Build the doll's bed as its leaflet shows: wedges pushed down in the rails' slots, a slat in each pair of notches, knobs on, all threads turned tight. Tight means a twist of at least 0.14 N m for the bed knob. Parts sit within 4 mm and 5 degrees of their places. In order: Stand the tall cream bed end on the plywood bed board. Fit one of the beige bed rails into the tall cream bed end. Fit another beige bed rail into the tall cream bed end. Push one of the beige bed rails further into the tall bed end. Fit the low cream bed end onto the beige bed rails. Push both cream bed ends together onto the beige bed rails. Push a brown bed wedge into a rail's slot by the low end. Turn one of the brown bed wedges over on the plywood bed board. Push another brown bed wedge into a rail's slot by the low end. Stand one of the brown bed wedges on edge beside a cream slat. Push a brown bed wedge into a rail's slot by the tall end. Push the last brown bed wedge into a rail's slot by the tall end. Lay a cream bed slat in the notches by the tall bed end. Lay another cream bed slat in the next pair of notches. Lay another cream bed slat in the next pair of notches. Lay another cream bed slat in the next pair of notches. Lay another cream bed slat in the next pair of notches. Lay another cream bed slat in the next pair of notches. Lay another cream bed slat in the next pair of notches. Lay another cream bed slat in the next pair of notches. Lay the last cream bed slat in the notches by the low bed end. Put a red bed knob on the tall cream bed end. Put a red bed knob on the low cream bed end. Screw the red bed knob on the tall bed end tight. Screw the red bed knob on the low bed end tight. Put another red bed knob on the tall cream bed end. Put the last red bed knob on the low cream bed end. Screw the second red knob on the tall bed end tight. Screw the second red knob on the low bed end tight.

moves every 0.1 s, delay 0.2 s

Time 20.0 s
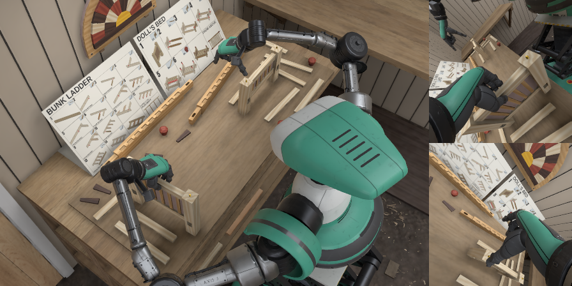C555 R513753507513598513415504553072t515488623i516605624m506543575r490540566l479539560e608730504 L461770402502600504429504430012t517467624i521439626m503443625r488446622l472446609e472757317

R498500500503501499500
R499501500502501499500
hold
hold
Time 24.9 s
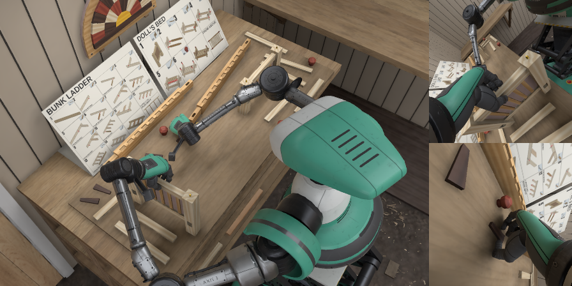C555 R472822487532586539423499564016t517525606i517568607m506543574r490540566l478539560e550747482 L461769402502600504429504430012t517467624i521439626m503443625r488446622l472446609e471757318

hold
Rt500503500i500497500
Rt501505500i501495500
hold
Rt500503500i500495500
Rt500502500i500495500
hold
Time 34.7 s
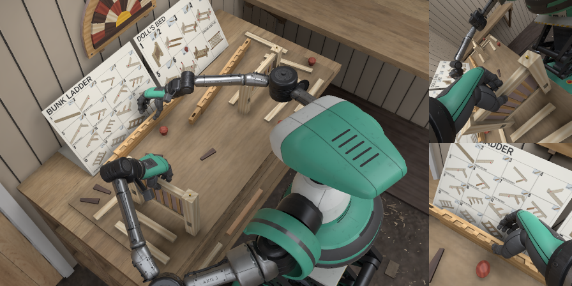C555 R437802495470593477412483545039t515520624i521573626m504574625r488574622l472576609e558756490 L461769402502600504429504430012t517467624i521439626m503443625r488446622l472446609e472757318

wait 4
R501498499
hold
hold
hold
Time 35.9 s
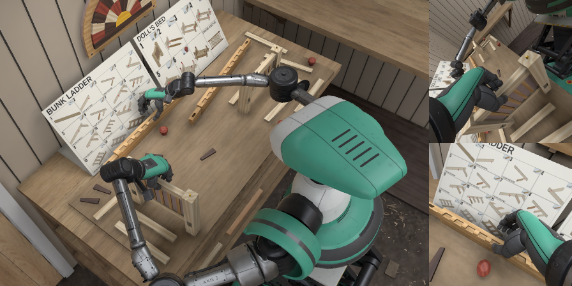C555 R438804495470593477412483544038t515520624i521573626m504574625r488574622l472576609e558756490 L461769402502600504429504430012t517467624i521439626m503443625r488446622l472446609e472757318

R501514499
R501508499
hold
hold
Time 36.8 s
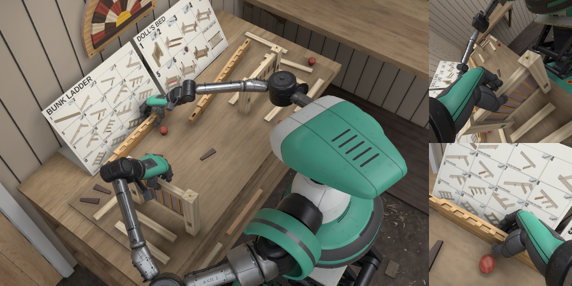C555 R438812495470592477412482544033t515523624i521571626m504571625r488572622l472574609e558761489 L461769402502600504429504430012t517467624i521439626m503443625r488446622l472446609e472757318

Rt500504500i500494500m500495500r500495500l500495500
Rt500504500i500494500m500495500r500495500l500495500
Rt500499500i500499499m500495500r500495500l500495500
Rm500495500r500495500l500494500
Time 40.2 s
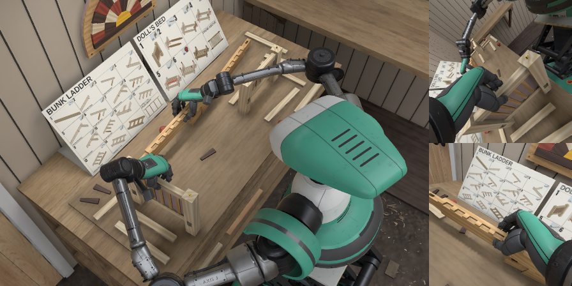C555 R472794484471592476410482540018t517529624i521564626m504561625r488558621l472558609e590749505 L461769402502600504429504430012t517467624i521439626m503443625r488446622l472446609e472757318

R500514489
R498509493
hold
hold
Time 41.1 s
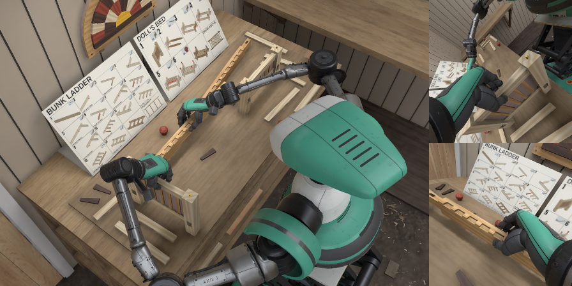C555 R474800479472593475409483539018t517529624i521564626m504561625r488558621l472558609e593751505 L461769402502600504429504430012t517467624i521439626m503443625r488446622l472446609e472757318

R497499497499498501500
R499499498499499500500
hold
hold
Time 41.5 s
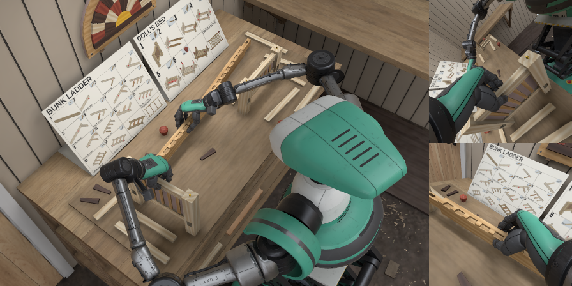C555 R472800477472592473408483535018t517529624i521564626m504561625r488558621l472558609e591752505 L461769402502600504429504430012t517467624i521439626m503443625r488446622l472446609e472757317

hold
hold
R500499499
R500499498
R500498497
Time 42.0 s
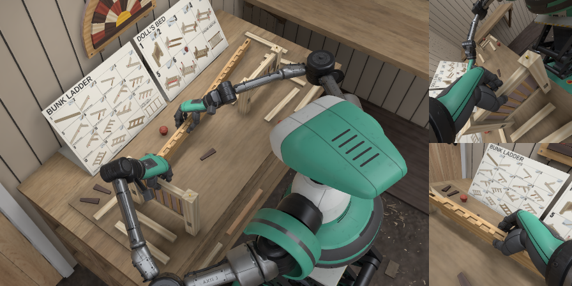C555 R472800477473592472408483535018t517529624i521564626m504561625r488558621l472558609e591752505 L461769402502600504429504430012t517467624i521439626m503443625r488446622l472446609e472757317

R500498497
R499498497
R499499497
R499499497
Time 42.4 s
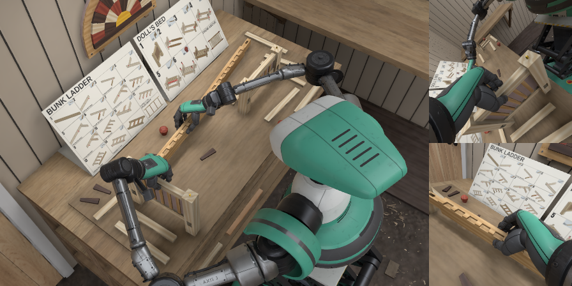C555 R472800476473592472408483535018t517529624i521564626m504561625r488558621l472558609e590752505 L461769402502600504429504430012t517467624i521439626m503443625r488446622l472446609e472757318

hold
R500498499
hold
R501498499
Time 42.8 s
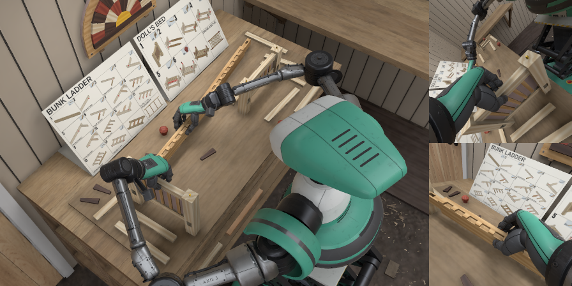C555 R471801475473592472408483535018t517529624i521564626m504561625r488558621l472558609e589752505 L461769402502600504429504430012t517467624i521439626m503443625r488446622l472446609e472757318

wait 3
R498499496
R495499491
R492499486
R491498483e486499497
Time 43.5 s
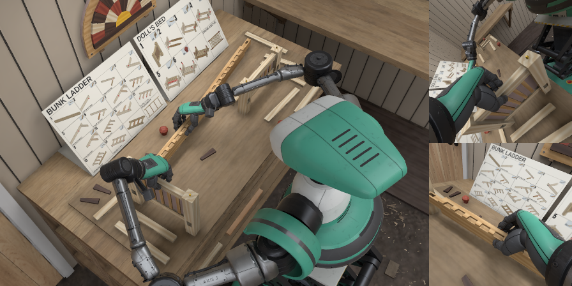C555 R471801474473592472408483535018t517529624i521564626m504561625r488558621l472558609e589752504 L461769402502600504429504430012t517467624i521439626m503443625r488446622l472446609e472757318

R489498480e484498496
R489498481500499501500
R491498483
R493499486
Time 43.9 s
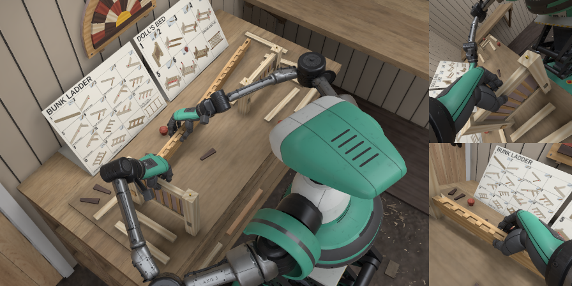C555 R466801467473592472408483535018t517529624i521564626m504561625r488558621l472558609e583752503 L461769402502600504429504430012t517467624i521439626m503443625r488446622l472446609e471757318

R496499491
R498498496
R499498498
hold
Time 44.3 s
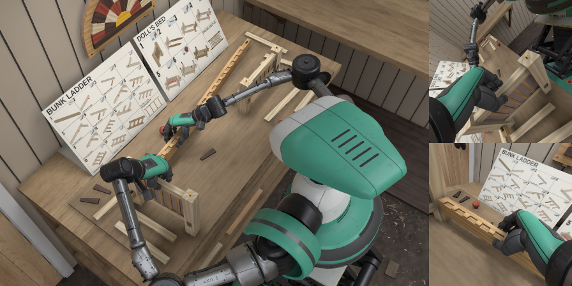C555 R463801462472592472408483534018t517529624i521564626m504561625r488558621l472558609e578753501 L461769402502600504429504430012t517467624i521439626m503443625r488446622l472446609e472757318

hold
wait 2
R502499501 L501498501
R502501501499500501500 L502498502499500501500
R503503501498501501500 L503498503498500501500
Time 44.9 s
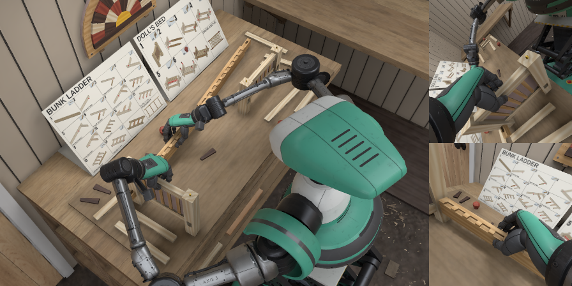C555 R463801461472592472408482534018t517529624i521564626m504561625r488558621l472558609e578753501 L461769402502600504429504430012t517467624i521439626m503443625r488446622l472446609e472757318

R503504502497501502500 L504498504498501502500
R503506502496500502500 L504498505497501502500
R504507503496500502500 L505498506497500502500
R504506503496501502500 L505498506497500502500
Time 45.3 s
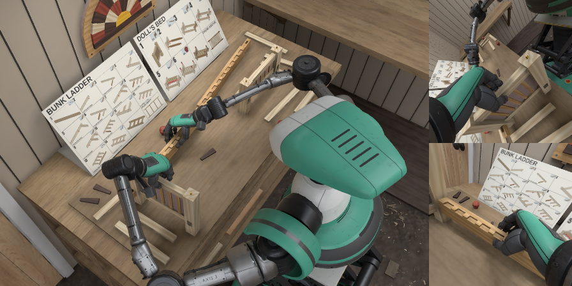C555 R463802462470591470408482535018t517529624i521564626m504561625r488558621l472558609e579755502 L462769403500600501428501430012t517467624i521439626m503443625r488446622l472446609e471756319

R503505502497501502500 L504498504498501502500
R503503501498500502500 L503498503498501501500
R502502500498500501500 L502498502499500501500
L502498501
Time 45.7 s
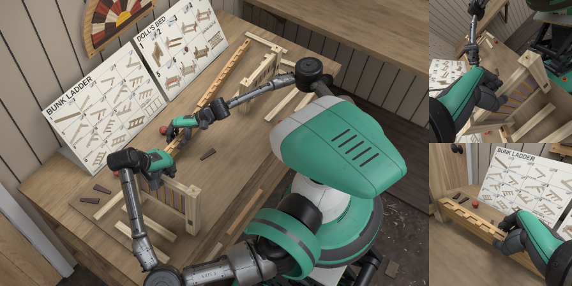C555 R464805463468588465409481537018t517529624i521564626m504561625r488558621l472558609e582758502 L463769406498600497428496431012t517467624i521439626m503443625r488446622l472446609e470756323

R501499500
hold
hold
hold
Rt502523492i500489497m500493497r500497499 Lt502475490i499512496m501508496r501504498
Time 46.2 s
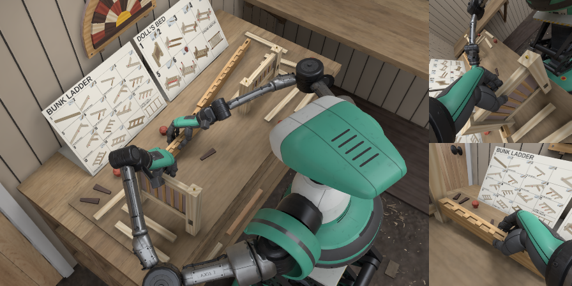C555 R465806463467587463409481537019t517529624i522565626m504561625r488558621l472558609e583758502 L464769406497600496428495431012t517467624i521438626m503443625r488446622l472446609e470756324

Rt501508498i500496499m500498499r500499500 Lt501491498i500504499m500503499r500502499
Rt500499500i500501500m500501500r500501500l500501500 Lt500501500i500499500m500499500r500499500l500499500
Rt500499500i500501500r500502500l500502500 Lt499501500i500499500m500499500r500499500l500498500
R500498499t500499500i500502500m500502500r500502500l500503500 Lt499501500i500498500m500498500r500498500l500497500
R500496499t500499500i500502500m500503500r500503500l500503500 L500497499t499502499i500498499m500498499r500498500l500497500
R501484500t500496500i500505500m500506500r500507500l500507500e500490501 L500488499t499505500i500495499m500493499r500492500l500493500
R503472505t499490499i500509499m500511500r500515500l499515500e505483503 L500479500t499510500i500491499m500486499r500483500l499485500
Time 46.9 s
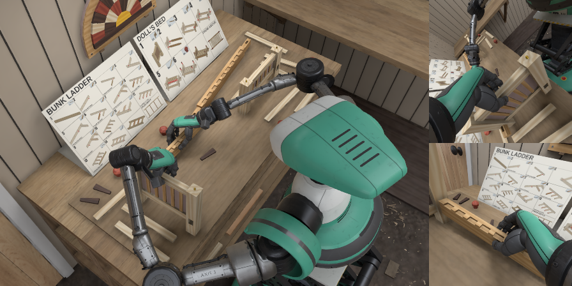C555 R465806463467587463409481538023t517526625i522567626m504563625r488560622l472561609e583758502 L464769407497600496428495431017t517469624i521436627m503440626r488444622l472444609e470756324

R509471519500500499500t499486500i500513499m500515500r500519500l500518500e514482505 L501474500t499514501i500485499m501484500r500480499l500481500
R516478535500500498500t499487500i500513499m500515500l499518500e522485506 L501475500t499515500i500486499m501484500r500481499l500484501
R521488546500499497500r500511500l501511500e528489506 L501478500t499510500i500491500l500485500
R523495550499499497500t499496500m500505500l501506500e529494505 L500482501499500500500l501491500
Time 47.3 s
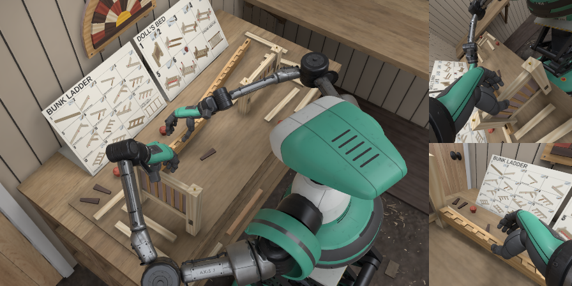C555 R467796468468587464409482538046t516516624i522578625m504576625r488577622l471577610e585753504 L464760406497600496428495431041t516481624i521424625m503425625r488426622l472427609e469753326

R524499551499499497500e526499503 L500490500m500499500
R523500551500499497500e523502502 L500497500i500501500
R523499550500499497500e519502501
R524501550500499497500e515503501
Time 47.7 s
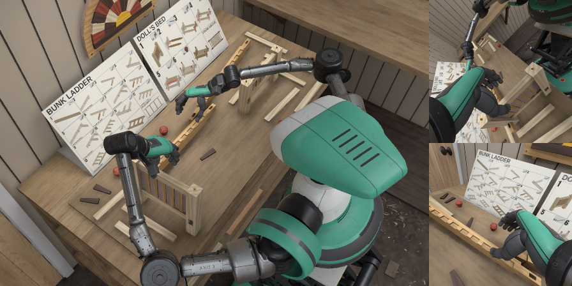C555 R477794490472588462408486537059t515510624i522584625m504583625r488584622l472586610e597750506 L464754406497600496428495431056t515488624i521417625m504418625r488418621l472416610e468750329

R523499551500499497500
R523500551500499496500
R523499551500500497500
R524499550500500497500
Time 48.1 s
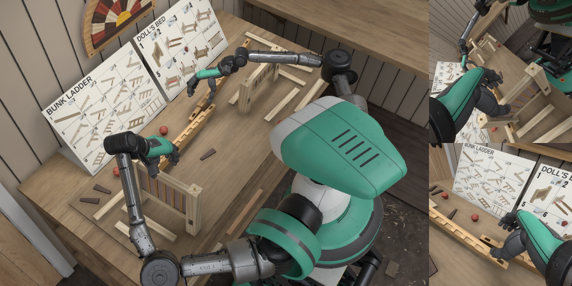C555 R487794512476589462407491535059t515510624i522584625m504583625r488584622l472586610e604751506 L464754406497600496428495431055t515488624i521418625m504418625r488418621l473416610e468750329

R524500550500499497500
R523500550500499497500e490499500
R521500548500499497500
R520500545500499497500
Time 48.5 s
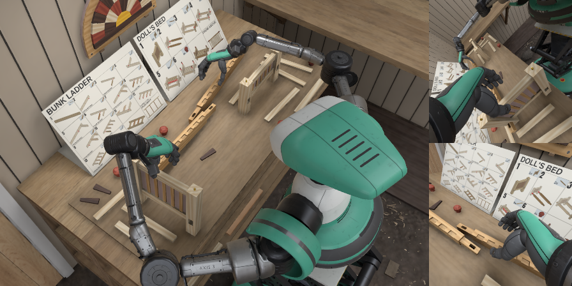C555 R497794534481590461406495535059t515510624i522584625m504583625r488584622l472586610e605753506 L464754406497600496428495431055t515488624i521418625m504418625r488418621l473416610e468750329

R517508537500500497500
R513515529501500498500
R508519518
R504519508
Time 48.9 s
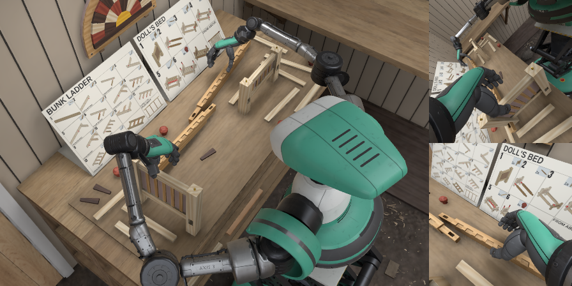C555 R505796551485590460406499534059t515510624i522584625m504583625r488584622l472586610e596753506 L464754406497600496428495431055t515488624i521418625m504418625r488418621l473416610e468750329

R501512502
R500504500
hold
R501500500500500499500
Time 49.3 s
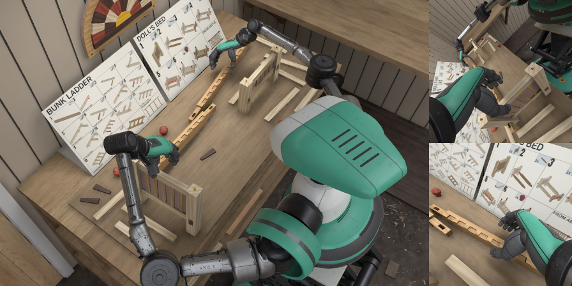C555 R506802555485591461406499533059t515510624i522584625m504583625r488584622l472586610e592756505 L464754407497600496428495431055t515488624i521418625m504418625r488418621l473416610e468750329

hold
hold
hold
R500508499t500506500i499494500m500495500r500495500l500497500
R500517499
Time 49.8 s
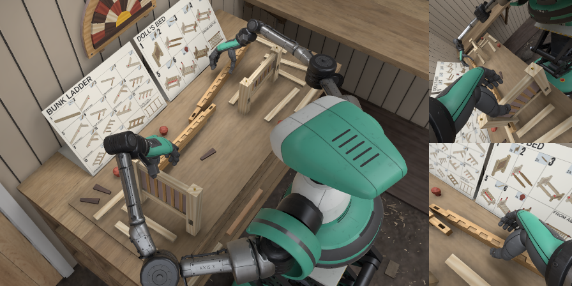C555 R506802555486591461406500533059t515510624i522584625m504583625r488584622l472586610e592756505 L464754406497600496428495431055t515488624i521418625m504418625r488418621l473416610e468750329

R501522499t500506500m500495500r500495500l500497499
R501521500t500504500i500495500m500495500r500495500l500497499
R501516500t500504500i500495500m500495500r500495500l500496500
R501509500t500504500m500495500r500495500l500494500
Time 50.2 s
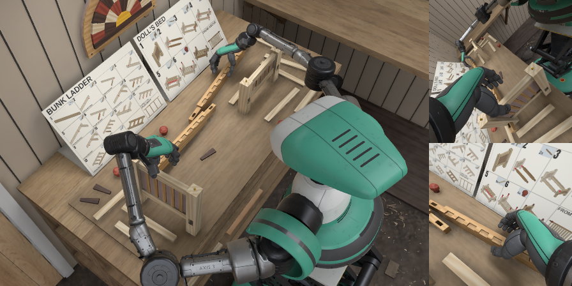C555 R506808554486591461406500533048t515515624i521578625m504579625r488580622l472583610e591759504 L464754406497600496428495431055t515488624i521418625m504418625r488418621l473416610e468750329

R500503499t500504500i500496500m500495500r500495500l500494500
Rt500504500i500496500m500495500r500495500l500495500
Rt500504500i500496500m500495500r500495500l500495500
Rt500504500i500496500m500495500r500495500l500495500
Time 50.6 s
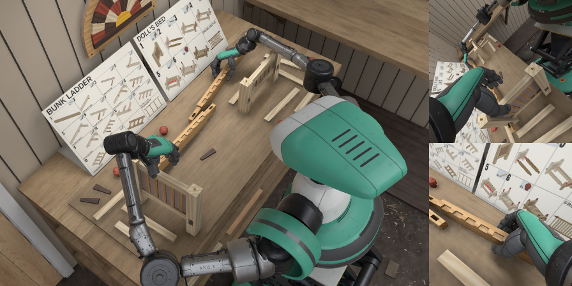C555 R507813554486591461406499533039t515520624i521573625m504573625r488574622l472576609e590761504 L464754406497600496428495431055t515488624i521418625m504418625r488418621l473416610e468750329

Rt500504500i500496500m500495500r500495500l500495500
Rt500504500i500496500m500495500r500495500l500495500
Rt500505500i500496500m500495500r500495500l500495500
Rt500505500i500496500m500495500r500495500l500495500
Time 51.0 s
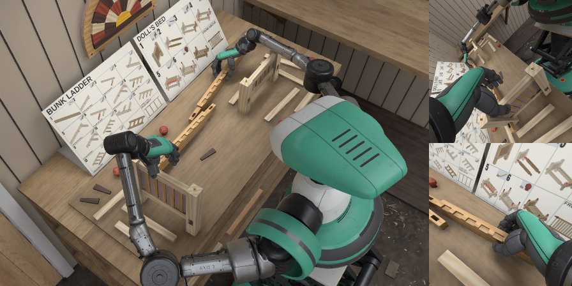C555 R507813554486591461406500533028t515524624i521568625m504567625r488567622l472570609e591761504 L464754406497600496428495431055t515488624i521418625m504418625r488418621l473416610e468750329

Rt500505500i500496500m500495500r500495500l500495500
Rt500505499i500499500m500498499l500495500
Rt501517495i500493498m500496498
Rt502528489i500488495m501493496
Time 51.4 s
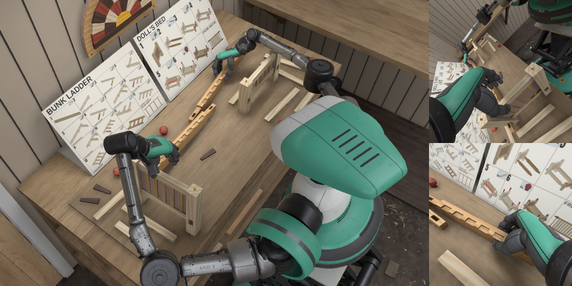C555 R507813554486591461406499533021t515527625i521565625m504562626r488561622l472564609e591761504 L464754406497600496428495431055t515488624i521418625m504418625r488418621l473416610e468750329

Rt503531487i500485495m501492496r500495498
Rt502530488i499484495m501490496l501499500
Rt503529489m500489496r500494498l501498500
Ri499485496
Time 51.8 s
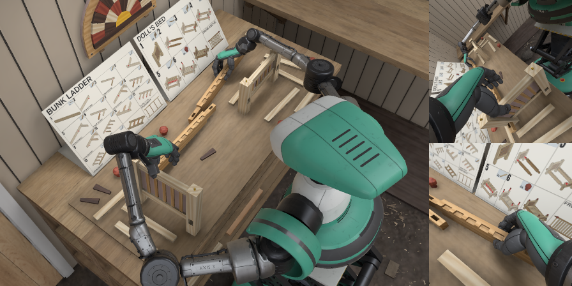C555 R507813554486591461406500533018t516530624i521565625m504563625r488560622l472561609e591761504 L464754406497600496428495431055t515488624i521418625m504418625r488418621l473416610e468750329

Ri500486495l500499500
Rt502529488
Rr501496498
Rt501529488
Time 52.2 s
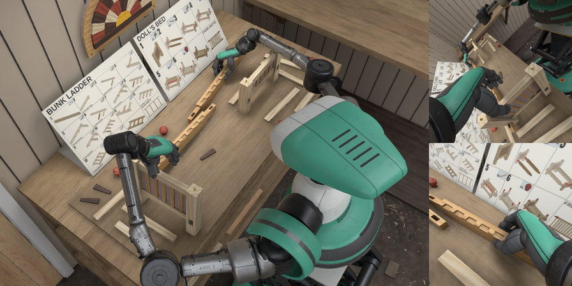C555 R507813554486591461406499533018t516530624i521564625m503562626r487559622l473559609e591761504 L464754406497600496428495431055t515488624i521418625m504418625r488418621l473416610e468750329

hold
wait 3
R500486501500501499500
R500471504e501484502
R500458509501500500500
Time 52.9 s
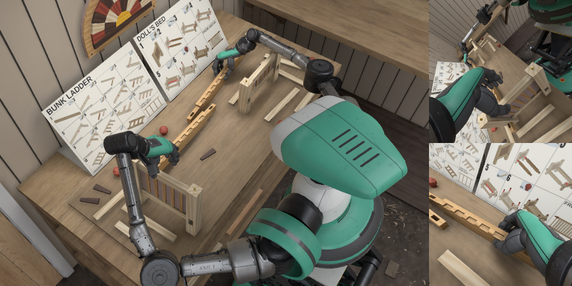C555 R507813554486591461406499533018t516530624i521565625m503562626r488560621l473559609e591761504 L464754406497600496428495431055t515488624i521418625m504418625r488418621l473416610e468750329

R501453513503500499500
R500458512
R500468511502501499500
R500474511502501499500
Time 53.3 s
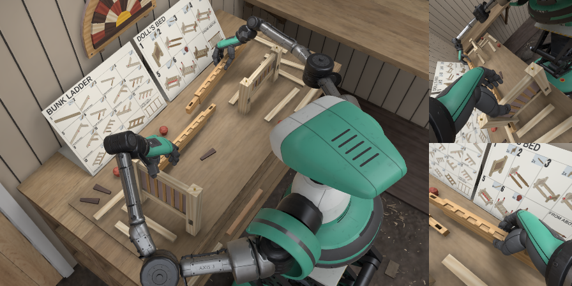C555 R507798558487592462406500534018t516530624i521565625m503562626r488559621l473559609e588754504 L464754407497600495428495431055t515488624i521418625m504418625r488418621l473416610e468750329

R501471509502500499500e464480486
R502476504502500499500e476485490
R502486501
L501499499
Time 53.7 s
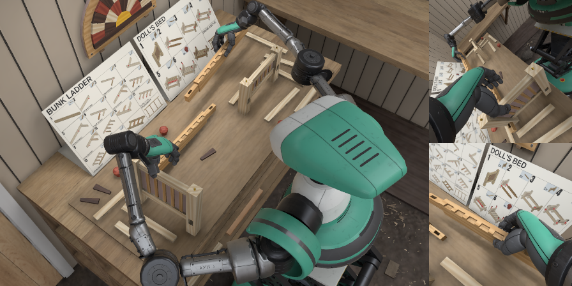C555 R507786563488593465406501535018t517531624i521565625m503562626r488559621l473559609e576746501 L464754407497600495428495431055t515488624i521418625m504418625r488418621l473416610e468750329

hold
hold
hold
hold
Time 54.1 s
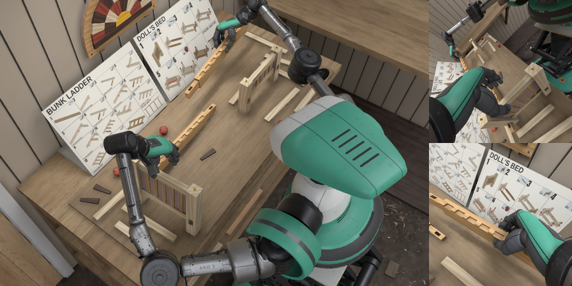C555 R507783563488593466406501535018t517531624i521565625m503562626r488559621l473559609e575745500 L464754407497600495428495431055t515488624i521418625m504418625r488418621l473416610e468750329

R503494498501500500500
R507490494502500499500
R511489491502501499500
R510489490502501500500
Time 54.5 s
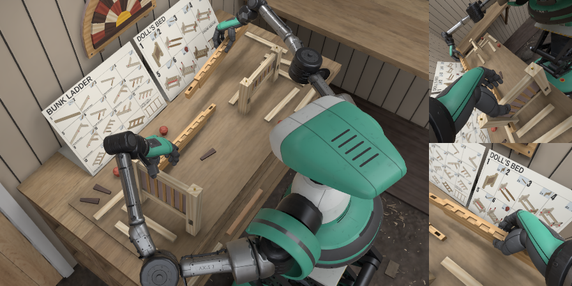C555 R507782563488593467406501535018t517531624i521565625m503562626r488559621l473559609e579745502 L464754406497600496428495431055t515488624i521418625m504418625r488418621l473416610e468750329

R511487488502500500500
R518478481504501498500
R526470474506502497500
R530467471507501498500
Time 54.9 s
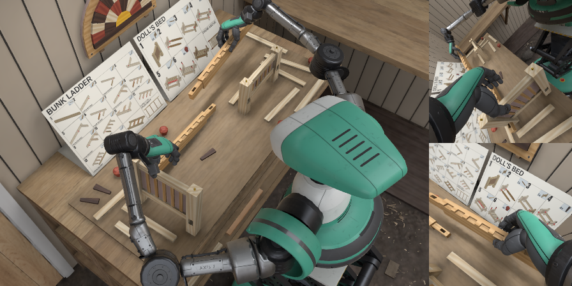C555 R512778559489595470407501536018t517531624i521565625m503562626r488559621l473559609e596745506 L464754406497600496428495431055t515488624i521418625m504418625r488418621l473416610e468750329

R529468471507501498500
R525471475505501497500
R520475478504500497500
R516480482504500498500
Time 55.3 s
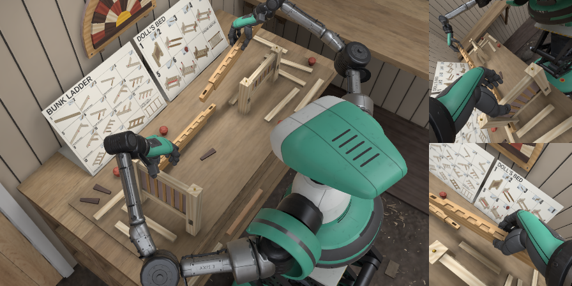C555 R524766549492598480408500539018t517531624i521565625m503562626r488559621l473559609e617743505 L464754406497600496428495431055t515488624i521418625m504418625r488418621l473416610e468750329

R513484486503500498500
R508490492
R503495498500500500500
hold
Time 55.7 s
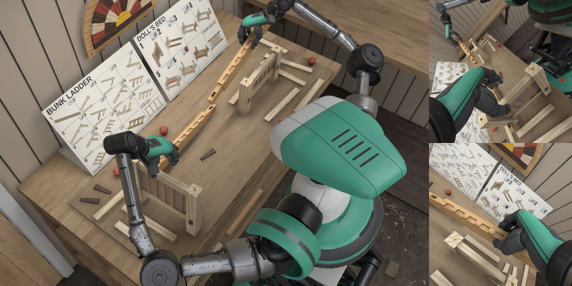C555 R532758541495599486408501540018t517531624i521565625m503562626r488559621l473559609e626742503 L464754406497600495428495431055t515488624i521418625m504418625r488418621l473416610e468750329

hold
hold
hold
R500498499
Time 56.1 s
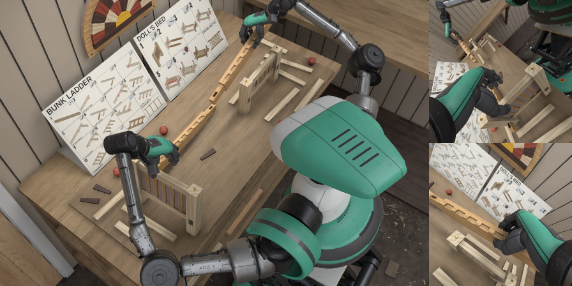C555 R532757541495599486408501540018t517531624i521565625m503562626r488559621l473559609e626742502 L464754407497600495428495431055t515488624i521418625m504418625r488418621l473416610e468750329

R501494499e500497500 L501495499e501500502
R501487499e499493500 L501489499e502498505
R501480499501500500500e498488499 L501482499501500501500e503492507
R502476499e497485499 L502478499e504488508
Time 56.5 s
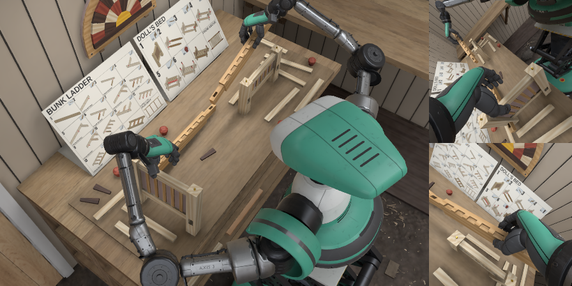C555 R532756541495599486408501539018t517531624i521565625m503562626r488559621l473559609e626742502 L464753406497600495428495431055t515488624i521418625m504418625r488418621l473416610e468750329

R502472499e496483499 L501473499e504484510
R500475499e496483499 L500476499e504483508
R500479500500500500500e497484499 L500480499e504484506
R500481500e498484498 L500482500e504484504
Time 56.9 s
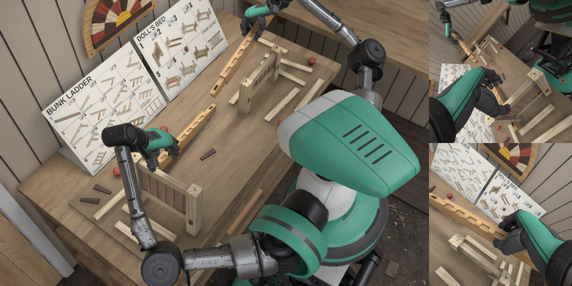C555 R533746540495599487408500539018t517531624i521565625m503562626r488559621l473559609e624736502 L464744406496600497428495431055t515488624i521418625m504418625r488418621l473416610e470745333

R500482500e498485498 L500483500e504483503
R500481499e497484499 L500482500e504483504
R500480499e497484499 L500481499e504483504
R500480500e497484499 L500481499e504483504
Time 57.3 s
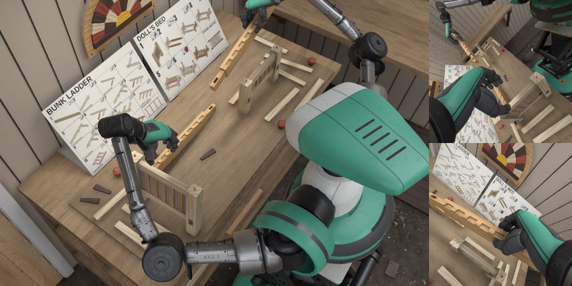C555 R533738540494599487408500539018t517531624i521565625m503562626r488559621l473559609e623729502 L464735406496600496428495431055t515488624i521418625m504418625r488418621l473416610e471738335

R500481500e497484499 L500482500e504483504
R500481500e497484498 L500482500e504482503
R500479500e496483499 L500480500e504481504
R499478499e496483499 L501479500e504481505
